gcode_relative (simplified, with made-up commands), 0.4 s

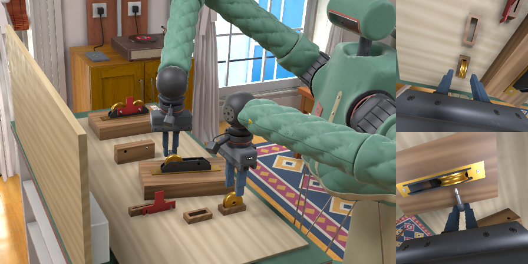R 668 132 81, 0 -3 -100, 100 2 0, 14. L 532 340 80, 0 0 -100, 28 -96 0, 41. Camera 857 1442 740, -18 -89 -41, -98 18 5

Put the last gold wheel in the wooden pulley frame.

T1 G91 G1 X0.9 Y2.2 Z-0.5 A0.0 B0.0 C0.0 S1.0
T2 G91 G1 X0.5 Y-0.8 Z0.0
